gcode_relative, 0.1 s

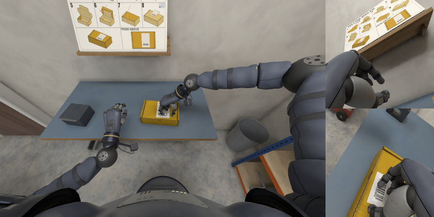R 478 -25 938, -11 -2 -99, 12 99 -4, 21, tips 15 22 124, 15 73 126, 6 43 75, -10 40 66, -21 39 59. L 458 186 1008, 89 -8 -44, -45 -10 -89, 5, tips 15 -33 124, 16 -61 125, 6 -44 74, -10 -40 66, -22 -39 59. Base. Head 0 52. Camera 126 0 1434, 62 0 -79, 0 -100 0

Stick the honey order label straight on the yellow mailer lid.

T1 G91 G1 X-0.8 Y-4.9 Z12.8 A0.0 B-2.5 C0.0 S21.1
T2 G91 G1 X0.0 Y0.0 Z0.0 A0.0 B0.0 C0.0 S4.3
